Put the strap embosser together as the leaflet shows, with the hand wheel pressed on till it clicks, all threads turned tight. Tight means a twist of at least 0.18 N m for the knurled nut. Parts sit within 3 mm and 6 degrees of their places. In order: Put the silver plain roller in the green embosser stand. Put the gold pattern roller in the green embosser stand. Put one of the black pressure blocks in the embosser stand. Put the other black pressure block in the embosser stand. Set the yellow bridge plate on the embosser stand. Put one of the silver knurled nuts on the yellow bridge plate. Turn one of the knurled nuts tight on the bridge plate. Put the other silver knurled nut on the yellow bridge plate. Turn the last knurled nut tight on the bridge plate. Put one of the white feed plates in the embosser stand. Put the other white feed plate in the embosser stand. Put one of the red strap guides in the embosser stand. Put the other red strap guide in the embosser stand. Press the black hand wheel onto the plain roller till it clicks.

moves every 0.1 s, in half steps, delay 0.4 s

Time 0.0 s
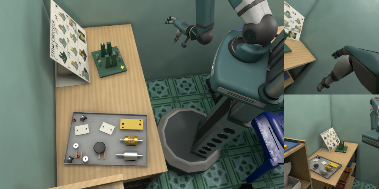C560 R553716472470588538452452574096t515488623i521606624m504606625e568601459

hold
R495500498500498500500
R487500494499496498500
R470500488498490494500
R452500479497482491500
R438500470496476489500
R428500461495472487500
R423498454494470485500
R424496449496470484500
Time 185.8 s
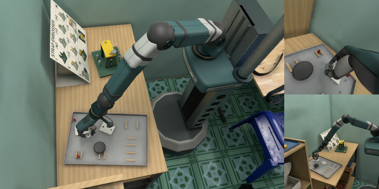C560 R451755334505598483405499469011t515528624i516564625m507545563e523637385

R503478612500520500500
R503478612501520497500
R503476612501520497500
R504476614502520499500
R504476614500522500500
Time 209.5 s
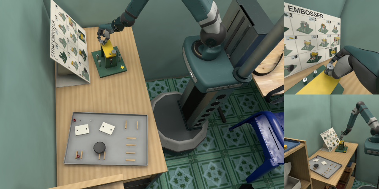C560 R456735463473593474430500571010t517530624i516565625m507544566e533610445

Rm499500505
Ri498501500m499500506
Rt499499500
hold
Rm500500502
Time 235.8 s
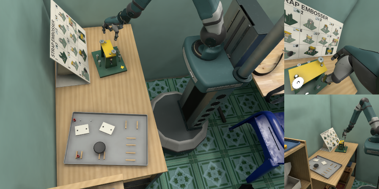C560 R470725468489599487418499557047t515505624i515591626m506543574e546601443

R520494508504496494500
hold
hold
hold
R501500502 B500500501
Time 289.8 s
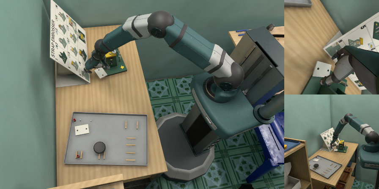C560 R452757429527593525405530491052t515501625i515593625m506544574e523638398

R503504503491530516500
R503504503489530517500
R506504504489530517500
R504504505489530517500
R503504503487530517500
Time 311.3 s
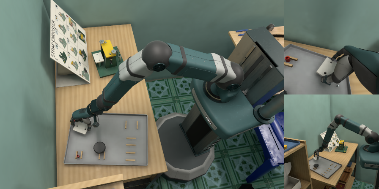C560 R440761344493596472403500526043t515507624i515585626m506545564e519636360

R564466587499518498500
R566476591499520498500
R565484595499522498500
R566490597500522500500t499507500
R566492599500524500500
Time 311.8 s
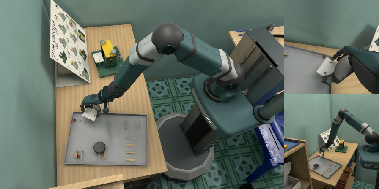C560 R452750360489595472407500536043t515507624i515585626m506545564e526623368

R566492599499524498500
R566492599499526498500
R566492599500526500500
R567492601500528500500
R567492601500528500500
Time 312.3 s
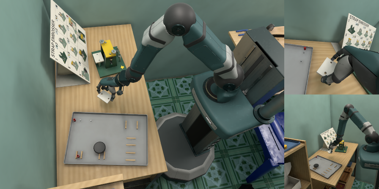C560 R469746384484595474415500553043t514507624i515585626m506545564e534614380

R567492601500528500500
R567492601500528500500
R561492601499528498500
R548490600499526498500
R517490598500522500500
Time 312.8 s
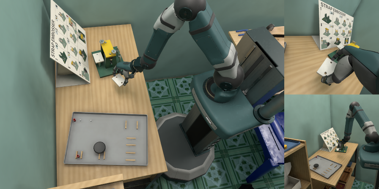C560 R486743409478595478431501572043t514507624i515585626m506545564e542610392

R484488600502516499500
R455488598502510499500
R440486597500508500500t502507500
R437490589500506500500
R444494580500504500500
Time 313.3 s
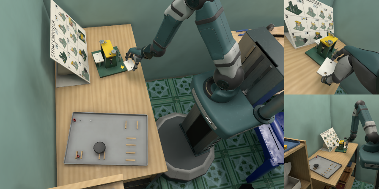C560 R497741433473595483450501586043t514507624i515585626m506545564e551608403

R461508557
R476522534501502502500
R491526516
R498520505
hold
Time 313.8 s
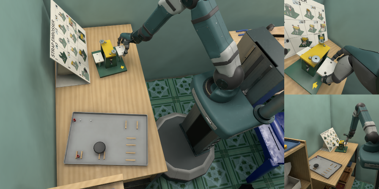C560 R483738456473595485456502590043t515506624i515585626m506545564e548614410

hold
hold
hold
Rt499507500
hold
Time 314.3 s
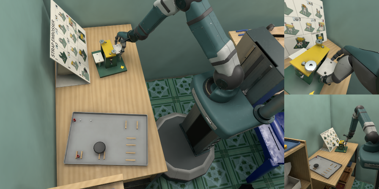C560 R480743461472595485457501590043t515506624i515585626m506545564e545619413

hold
R501506502
R501512502502498499500
R501518502
R500522500
R500526500
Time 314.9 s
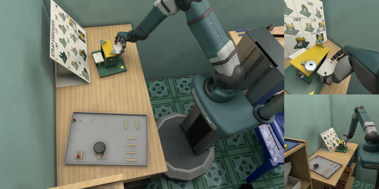C560 R480743461472595485457501590043t514507624i515585626m506545564e545619413

R500528500
R500522500
R502516499
hold
R500502500
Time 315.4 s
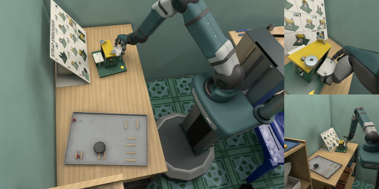C560 R480749461473595486456501590043t514507624i515585626m506545564e544623415

hold
hold
hold
hold
hold
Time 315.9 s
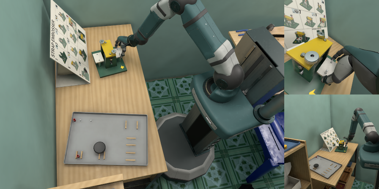C560 R480752461472595486456500590043t514507624i515585626m506545564e542626416

Rt500504500i500496500
Rt499500500i500500501
Rt500498500i500502500
Rt500496500i500504500
hold
Rm500500501
Ri500502500m500499505
Rt501499500m500499507
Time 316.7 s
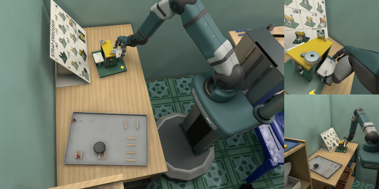C560 R480752461472595486456500590046t514505624i515587626m506545564e542626416

Rm500499507
Rm500500505
Rm500500503
R500496500m500500502
R500490500i500501499
R501478497
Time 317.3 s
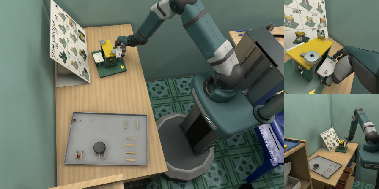C560 R480752461472595486456500590050t515502624i515591626m506543570e542626416

R502466495
R505452483501500502500t500512500i500490500
R510442464501498504500i500487500
R515434443502496506500t500511500i500487500
R518432427502494506500t500510500i500488500
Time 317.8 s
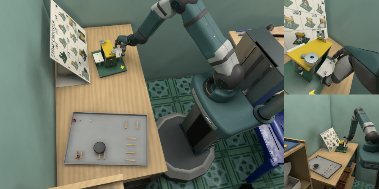C560 R480750461472595486456500590050t515502624i515591625m506543574e543624416

R515436420503492508500t500509500i500488500
R507446416501490508500t500509500i500488500
R492468415501488508500t500509500i500495500
R471498415502486510500t500509500i500495500
R452522416500484511500t500502499i501496499
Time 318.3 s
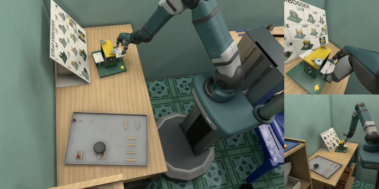C560 R483734451469594487454497589030t515515624i515577625m506543574e550611406

R443536415500482511500t500504499i501491499m500500497
R440540413500482511500t500501500i500499500m500500501
R440542413500482513500t500505499i500497499m500500499
R438542414499482513500t500501501i500503501m500500502
R438544414499484513500t500501500i500498500
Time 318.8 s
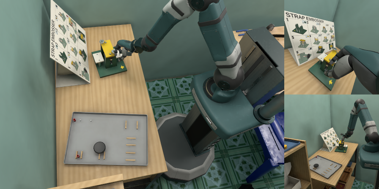C560 R479729430463592485445491583012t515527624i515565625m506543574e550605396

R438542414499484513500t500503499i500495499m500500498
R440542413499484513500t499500500i500501500m500500501
R440542413498484511500t500499501m500500501
R441542415496484512500t500498501
R441542415496486512500
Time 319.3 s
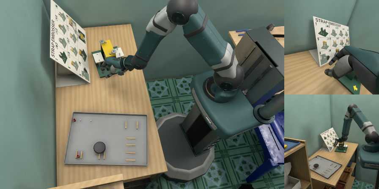C560 R464740408456587478434485573008t515530624i516563625m506543574e535616391

R442540413496486512500i499501500
R443534410497486514500
R449526408495486515500
R454522410494486513500
R461520418495488510500
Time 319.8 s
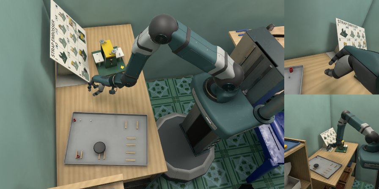C560 R448750386451582470426479564008t515530625i516563625m506543575e522631382

R473520439496490508500
R485518465
R494514485499498503500
hold
hold
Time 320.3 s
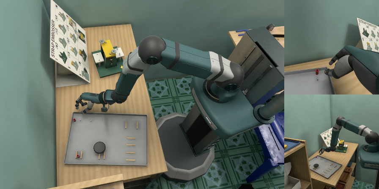C560 R435757363447575461421473555009t515530624i515564625m506543575e515644370

R500500500
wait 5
R497502497
R492502495
R486506490500498500500
R483508487
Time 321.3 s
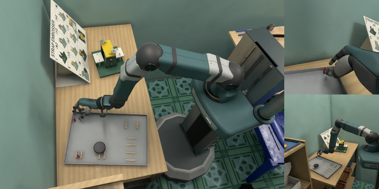C560 R433760358446574459420472553009t515530624i515564625m506543575e514648368

R485514488500498500500
R491518493
R497518497
R498512501
hold
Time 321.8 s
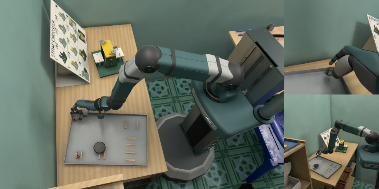C560 R430762356447574458419472552009t515530624i515564625m506543575e513650367

hold
R500500500
Rt500505500i501496500
hold
Rt500505500i500496500
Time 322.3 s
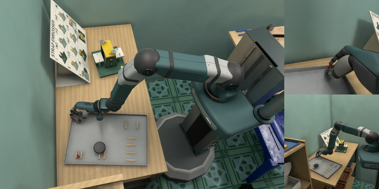C560 R429765356447574458419472552009t515530624i515564625m506543575e513654367

Rt500505500i500496500
Rt500505500i500496500
Rt500505500i501495500
Rt500505500i501495500
Rt500502499i500497499m500500499
Rt500504498i500496498m500500497
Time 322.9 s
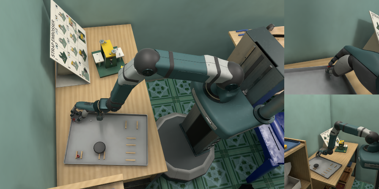C560 R429765356447573458419472552000t515536625i516559626m506543575e513654367

Rt500506498i501494498
Rt500505499m500500497
Ri501495499m500500497
Rm500500497
hold
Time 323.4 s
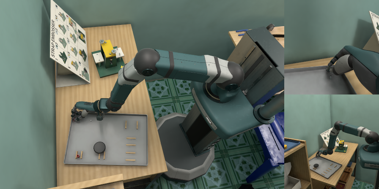C560 R429765356447574458419472552000t516541624i516555625m506543573e513654367

hold
Rt500501499i500498499
R500500500t500499500i500499500m500500501
R500498500t500498500i500502500
Rt500496500i500504500
R500496500t500491500i499508499m500500501
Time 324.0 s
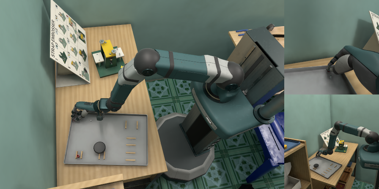C560 R429765356447574458419472552000t516542624i517555626m507543569e513654367

R500492500i499505500m500500502
R503488503m500500502
R508486505m500500502
R515484512500502500500m500500502
R518484515m500500502
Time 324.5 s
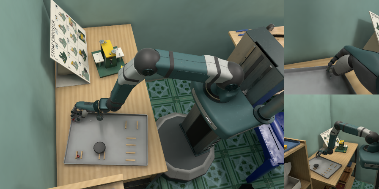C560 R429764356447574458419472552000t516538624i516559625m507543570e513654367

R513490512500502500500
hold
R500498500m500500501
hold
hold
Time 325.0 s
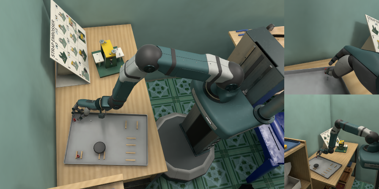C560 R432761358447574458420472553005t516532624i516562626m507543573e514649368

hold
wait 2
R496504495
R491510488501498502500
R488514485
R488514485501498502500
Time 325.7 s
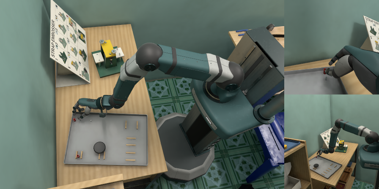C560 R433760358446574459420472553005t516532624i516562626m507543574e514648368

R492516490501498502500
R496516495
R500512500
R500508500
hold
